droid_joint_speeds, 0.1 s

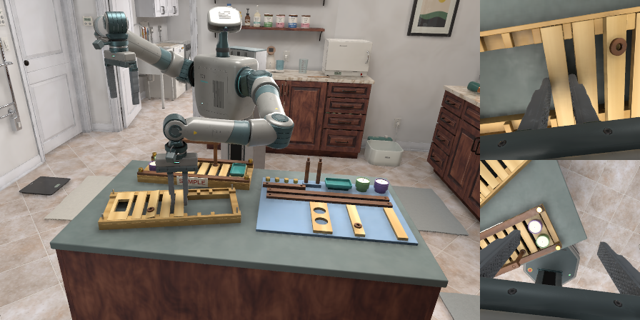R joints 119 12 -95 79 -63 96 -112, 603 1 318, 0 0 -100, 0 -100 0, 128. L joints 76 47 -72 88 80 -98 85, 663 347 36, 0 0 -100, 72 -69 0, 29. Torso joints 658. Base. Camera 1325 1126 636, -72 -57 -40, -63 78 2

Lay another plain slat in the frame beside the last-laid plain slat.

[0.00, 0.00, 0.00, -0.01, 0.00, 0.00, 0.00, 0.00, 0.00, -0.01, 0.01, -0.03, 0.02, -0.01, -0.02, 0.70, 0.000, 0.000, 0.000, 0.00]
